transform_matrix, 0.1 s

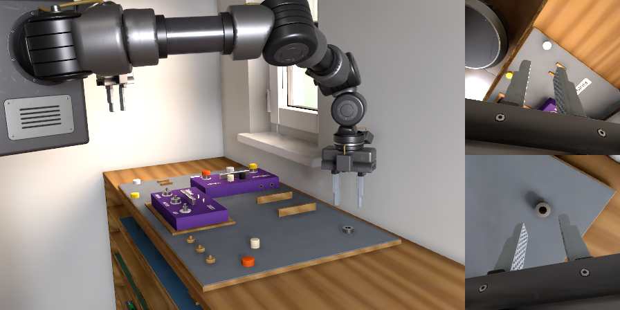R 625 -408 85, 0 -1 -100, 39 -92 0, 40. L 450 375 263, 0 0 -100, 99 14 0, 30. Base. Camera -218 -1070 420, 60 77 -21, 78 -62 -4
right matrix: 0.919 0.394 -0.005 0.625 0.394 -0.919 -0.007 -0.408 -0.007 0.005 -1.000 0.085; gripper: 0.040
left matrix: -0.142 0.990 -0.002 0.450 0.990 0.142 0.001 0.375 0.001 -0.002 -1.000 0.263; gripper: 0.030
base: 0.000 0.000 0.000

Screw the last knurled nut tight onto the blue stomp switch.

right matrix: 0.922 0.387 0.000 0.624 0.387 -0.922 0.004 -0.408 0.001 -0.004 -1.000 0.065
